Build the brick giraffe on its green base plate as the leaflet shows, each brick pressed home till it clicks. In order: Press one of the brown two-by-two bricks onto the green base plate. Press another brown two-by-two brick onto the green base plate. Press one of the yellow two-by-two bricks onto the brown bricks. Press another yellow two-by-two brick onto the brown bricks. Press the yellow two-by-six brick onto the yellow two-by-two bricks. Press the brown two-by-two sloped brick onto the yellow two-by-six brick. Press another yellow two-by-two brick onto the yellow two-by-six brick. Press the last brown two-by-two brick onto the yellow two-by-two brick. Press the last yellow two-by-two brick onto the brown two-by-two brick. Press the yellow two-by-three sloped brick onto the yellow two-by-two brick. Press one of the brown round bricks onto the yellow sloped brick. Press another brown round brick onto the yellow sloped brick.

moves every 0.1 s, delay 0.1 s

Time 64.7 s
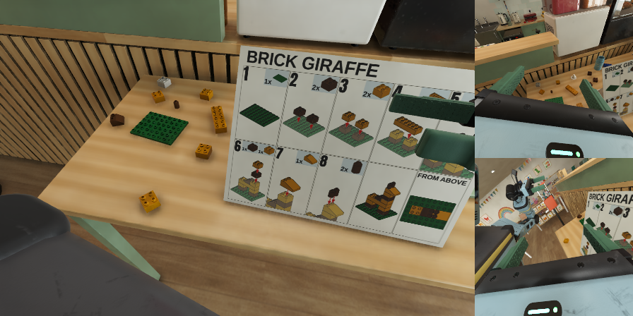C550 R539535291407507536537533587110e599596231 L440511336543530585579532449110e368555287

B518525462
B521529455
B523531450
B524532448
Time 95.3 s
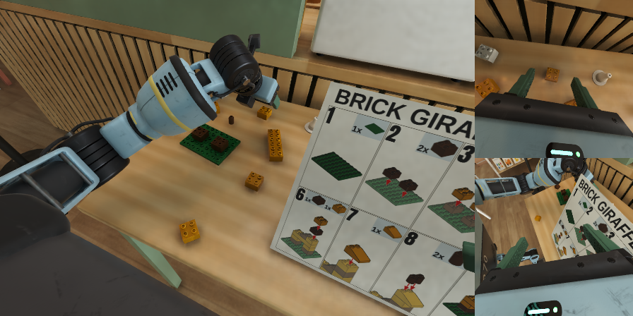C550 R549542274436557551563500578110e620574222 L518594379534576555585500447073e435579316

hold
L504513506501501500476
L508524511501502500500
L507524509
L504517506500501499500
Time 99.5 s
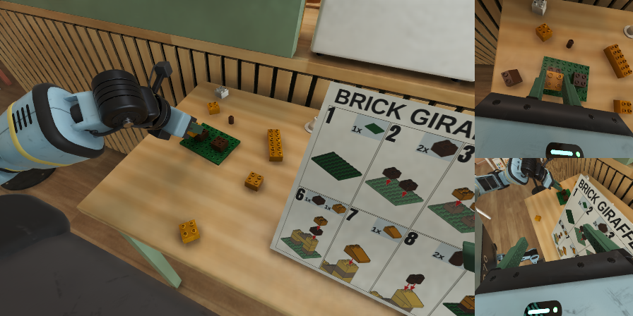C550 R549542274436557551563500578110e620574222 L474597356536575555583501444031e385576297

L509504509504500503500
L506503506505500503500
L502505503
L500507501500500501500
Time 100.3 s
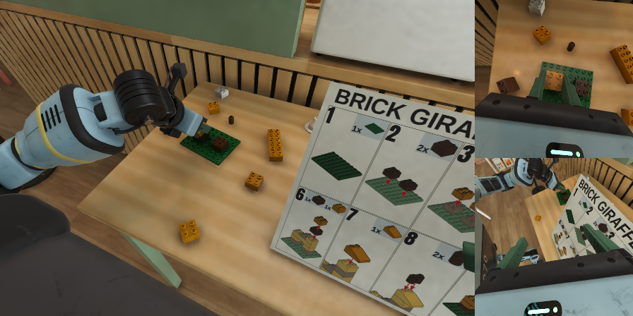C550 R549542274436557551563500578110e620574222 L477600360531579553582505444031e392579301

L498501502499499489500
L497500501506499490500
L498500499510500496500
L499500498511500503500
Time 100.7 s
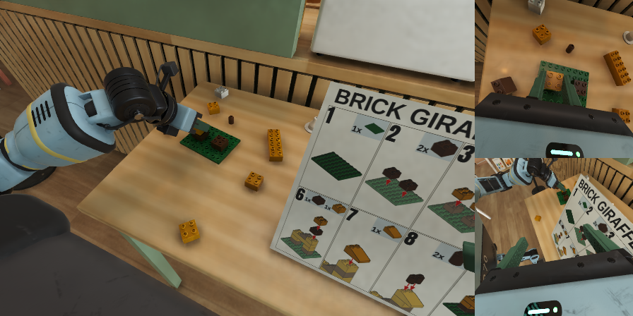C550 R549542274436557551563500578110e620574222 L477600361542575552583492444031e388579298

L501501497506500508500
L502502498500500509500
L501504500495500505500
L500505502494500499500
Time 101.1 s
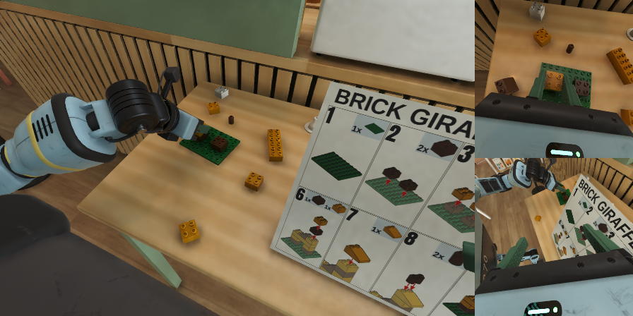C550 R549542274436557551563500578110e620574222 L477600360536573558583504444031e389580298

L500508502495500498500
L500510501496500500500
L500510501498500500500
L500511500500500500500
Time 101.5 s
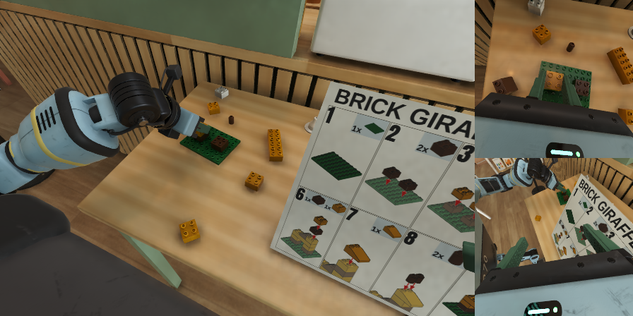C550 R549542274436557551563500578110e620574222 L477601360537576553582500443031e390580299

hold
L500512500499500501500
L500512500498500502500
hold
hold
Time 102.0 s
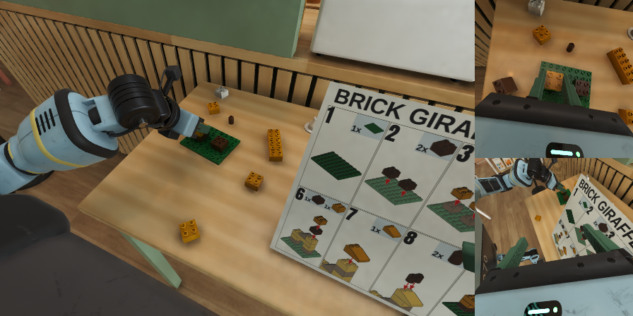C550 R549542274436557551563500578110e620574222 L477601361537575555583500444031e389580299

L500507500499500501500
L500503500500500500517
L500502500
hold
hold
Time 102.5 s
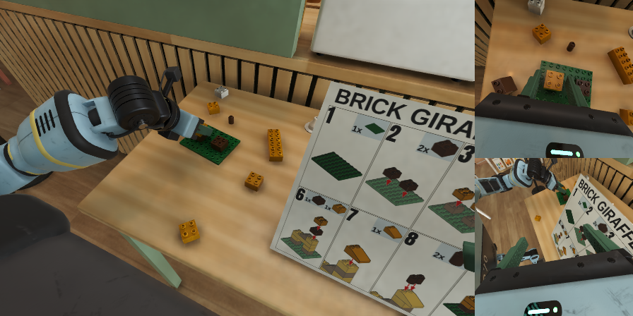C550 R549542274436557551563500578110e620574221 L477602360537575554583500444048e389580298

L500497500
L497486496500501500500
L494474494500503500500
L494472501500509501500
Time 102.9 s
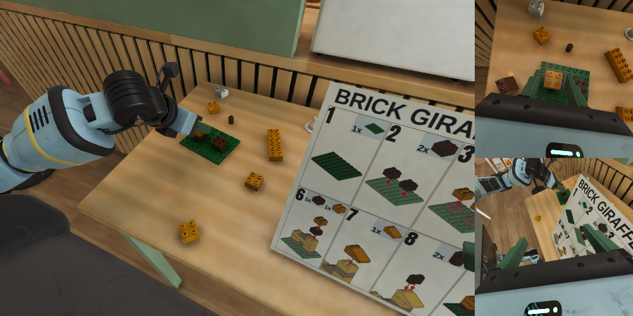C550 R549542274436557551563500578110e620574221 L476597359538575554582500443048e388579298

L496477511499515501524
L499486520499518500500
L501493523500519500500
L501496524500519501500
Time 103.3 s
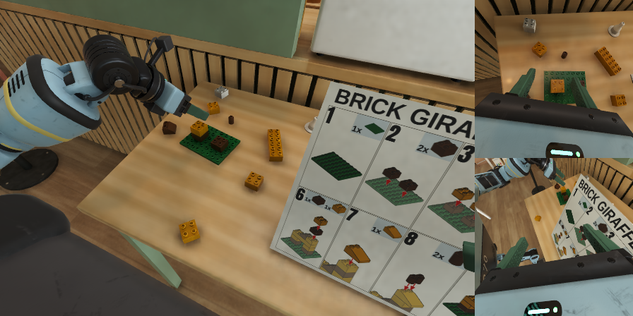C550 R549542274436557551563500578110e620574222 L475589365549576543567500426072e387573301

L501497526500519501500
L500498529499519501500
L501500531500518501500
L507511531500515501500
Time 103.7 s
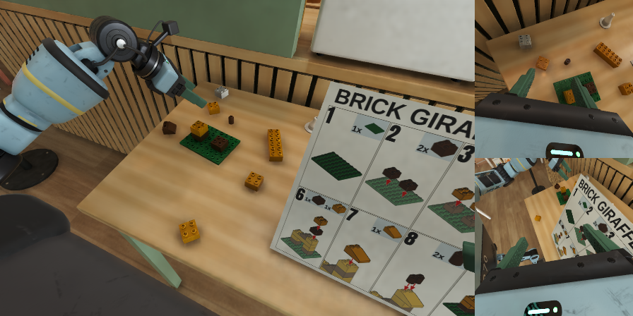C550 R549542274436557551563500578110e620574222 L475588377558577527543500409072e393571306

L512522528500512501500
L508517517
L502507506501502500500
L499500501501500500500
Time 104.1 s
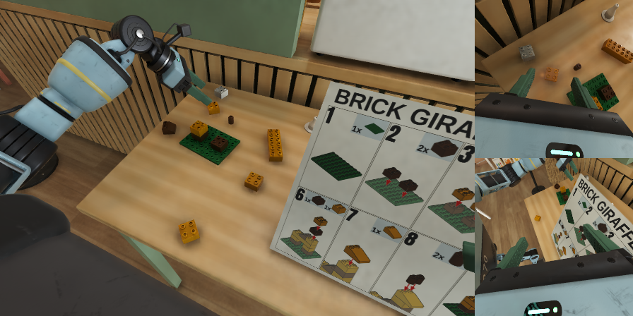C550 R549542274436557551563500578110e620574221 L478594386561577518529499404072e406572313

L500500500
hold
hold
hold
L506512502500500500476
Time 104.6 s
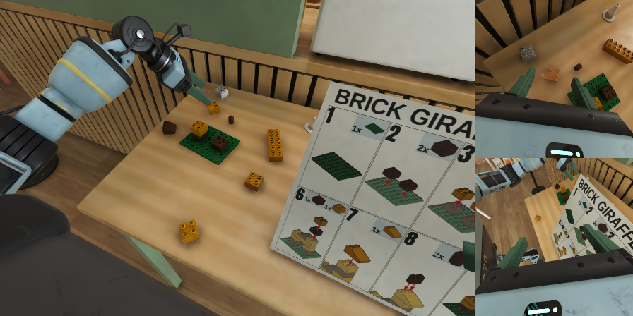C550 R549542274436557551563500578110e620574222 L479594386561577518529500404072e406572313

L511524504
L511524503
L507516502
L504512501
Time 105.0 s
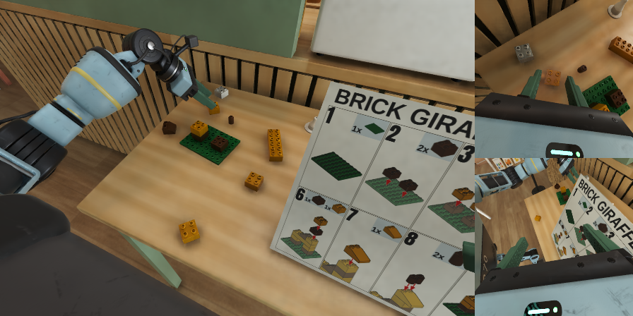C550 R549542274436557551563500578110e620574221 L482601387561577518529500404048e409574313

L503510501
L503509501
L502507501
L501504500
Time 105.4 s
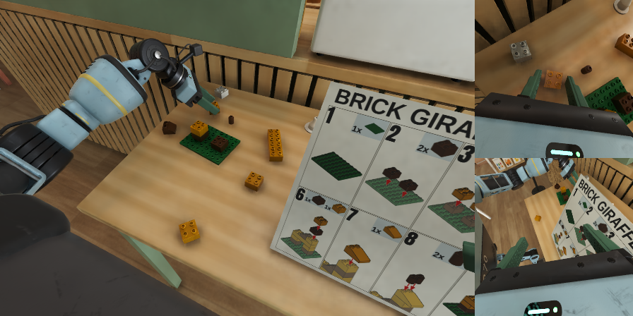C550 R549542274436557551563500578110e620574222 L484606388561577518529500404048e411576313

hold
L500500500
hold
hold
L500500500500500500460
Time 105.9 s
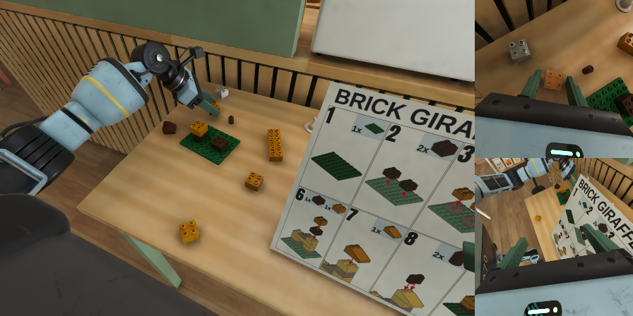C550 R549542274436557551563500578110e620574222 L484607388561577518529500404048e411577313

L500500500500500500460
L500500500500500500461
hold
L500498500
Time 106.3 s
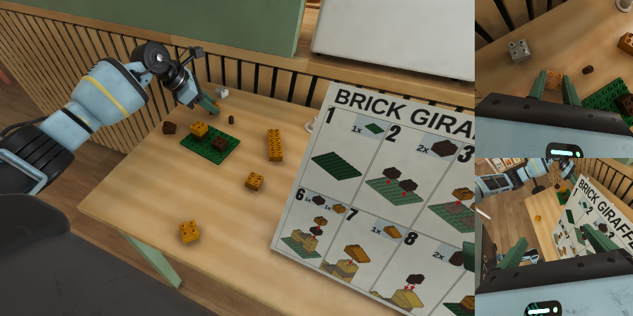C550 R549542274436557551563500578110e620574222 L484607388561577518529500404031e411577313

L498486498500499500500
L496472494500497500500
L495464483500492500500
L497464470500487500500
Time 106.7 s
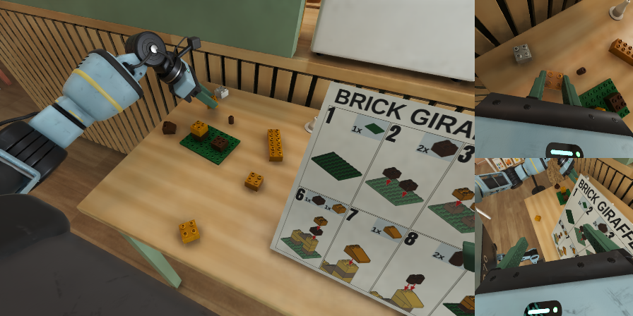C550 R549542274436557551563500578110e620574221 L483599386560577521533500405031e409575313

L499473462500484500500
L500483458499483500500
L501491459499482499500
L502496460500481499500
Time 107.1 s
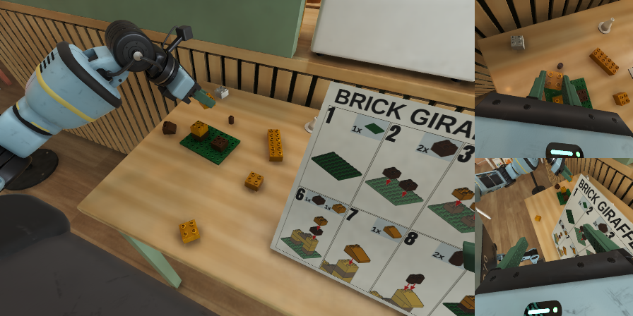C550 R549542274436557551563500578110e620574222 L482588369553577535555501417031e396572308

L503500459500481500500
L505504460499482500500
L509512465499484500500
L511519472499486500500
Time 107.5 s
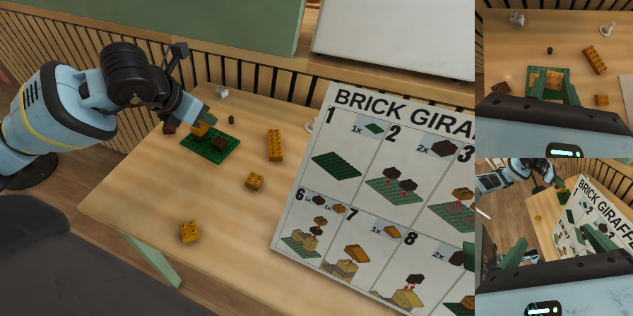C550 R549542274436557551563500578110e620574222 L484589352541577549576500435031e392574304

L508521485499491500500
L505519497
L502512501
hold
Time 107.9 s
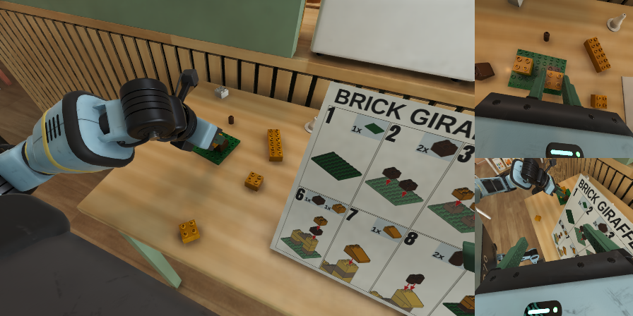C550 R549542274436557551563500578110e620574222 L487597346536577552583500444031e396581303

L500500500
hold
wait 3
L504500506502500502500
L507501511504500504500
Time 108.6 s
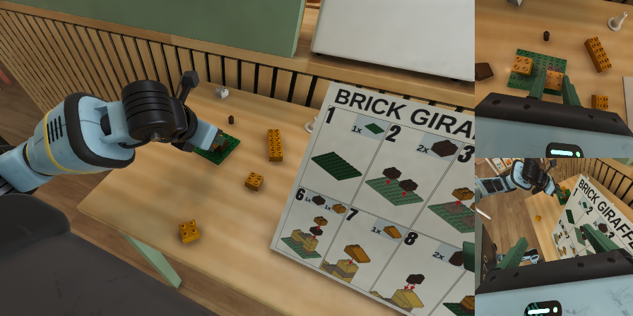C550 R549542274436557551563500578110e620574222 L487597347536577553583501444031e396581303

L507503510505500504500
L505503506505500503500
L503504502503499502500
L501506501500499501500
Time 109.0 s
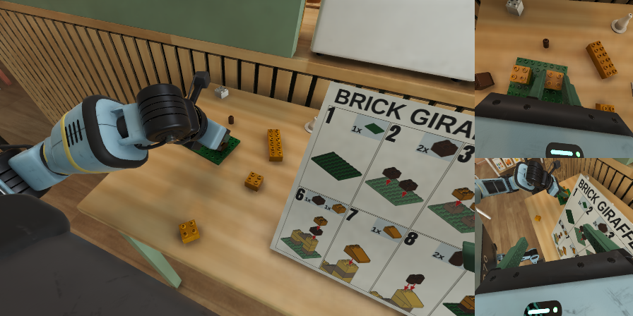C550 R549542274436557551563500578110e620574222 L490598350531575558582509444031e401582305

L500506501494500501500
L501503501489500501500
L500501502489500497500
L500501502493500491500
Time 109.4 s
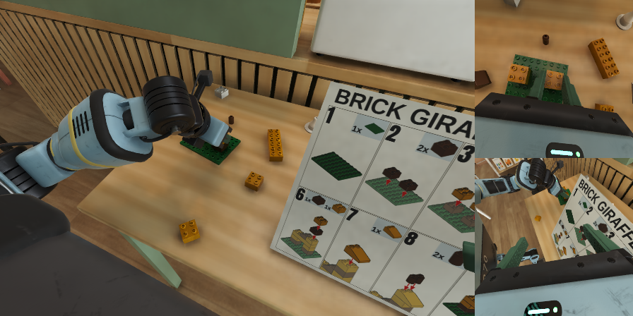C550 R549542274436557551563500578110e620574222 L490600351531581550583504444031e403582306

L498501501500500489500
L497501500507500490500
L498501499511499497500
L499501498511499504500
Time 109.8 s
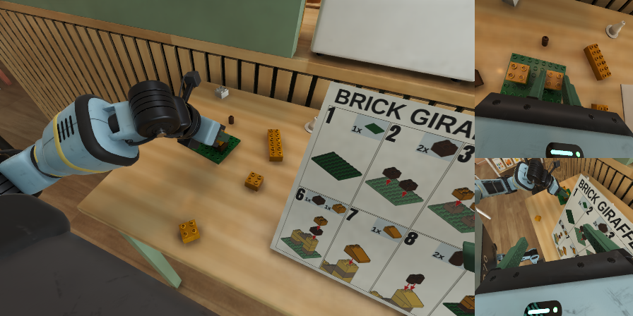C550 R549542274436557551563500578110e620574222 L489600351542574553582494444031e397583302

L501501498505500508500
L502502498498500509500
L502504500495500505500
L501505501494500499500
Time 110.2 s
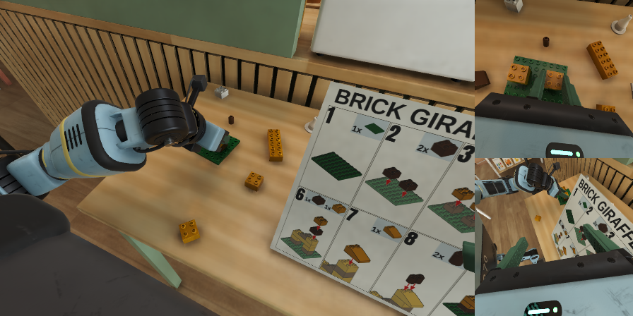C550 R549542274436557551563500578110e620574222 L490600351534576556583505444031e400584303

L500508501495500498500
L500510501497500500500
L500511501499500500500
L500512500500500499500
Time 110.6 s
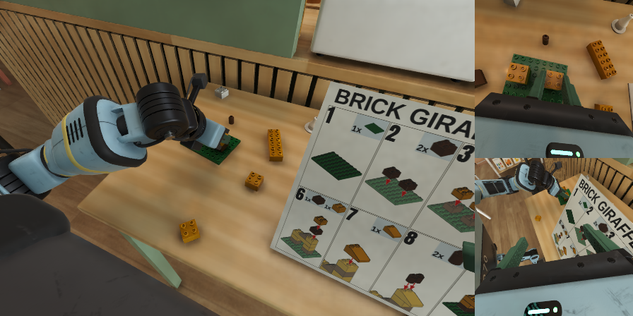C550 R549542274436557552563500578110e620574222 L490601351535577553583500444031e400584304

L500512500499500500500
L500512500498500502500
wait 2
L500507500499500501500
L500503500500500500517
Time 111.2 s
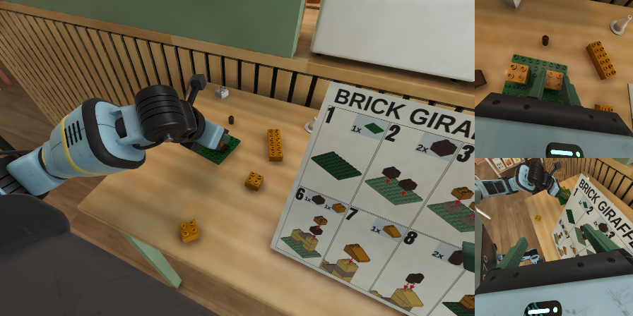C550 R549542274436557551563500578110e620574222 L490601351536576554583500444031e399584303

L500502500
hold
hold
L500498499
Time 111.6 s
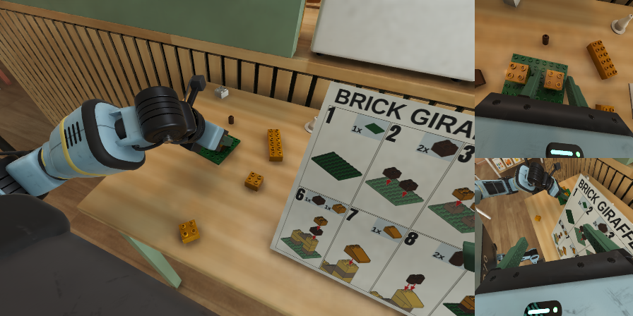C550 R549542274436557551563500578110e620574222 L490601351536576554583500444048e399584302

L498488496
L496478493500502500500
L500475492500508500500
L507477493500514501540
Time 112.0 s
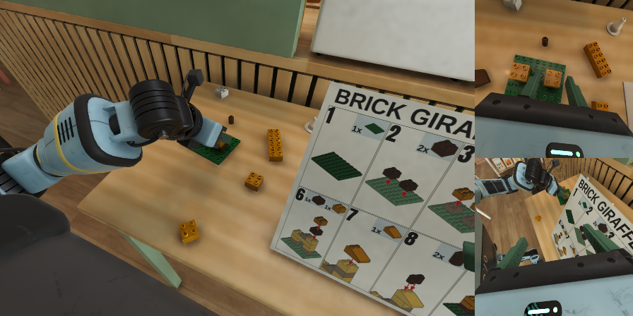C550 R549542274436557551563500578110e620574222 L489596349537576553582500443048e399582303

L512484497500516501540
L515492500500517500540
L516497501499517500540
L516497502499517500531
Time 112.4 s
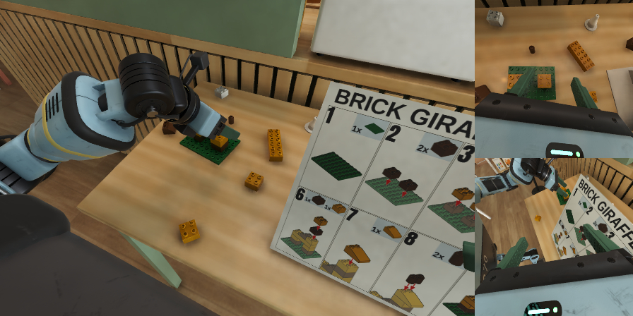C550 R549542274436557551563500578110e620574222 L494589347548576544567501426079e399579306

L516498501500517501500
L515498501500517501500
L516499501500517500500
L516499502500517500500
